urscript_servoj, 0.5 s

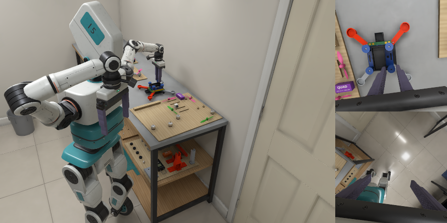R joints 155 42 -113 106 -39 102 -121, 318 -194 403, 0 0 -100, 0 -100 0, 128. L joints 66 121 -104 50 -57 73 160, -38 804 86, 0 0 -100, -85 53 0, 32. Torso joints 395. Base. Camera 881 -875 1020, -37 75 -54, 89 46 3
servoj([2.7118, 0.7402, -1.9692, 1.8505, -0.6881, 1.7738, -2.1101]) # right
rq_move(0) # right
servoj([1.1541, 2.1141, -1.8236, 0.8728, -0.9868, 1.2656, 2.7946]) # left
rq_move(191) # left
set_torso([0.395])
set_base([0.000, 0.000, 0.0000])

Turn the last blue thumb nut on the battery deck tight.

servoj([1.1599, 2.1130, -1.8262, 0.8716, -0.9907, 1.2652, 2.7564]) # left
rq_move(255) # left
set_base([0.000, 0.000, -0.0003])
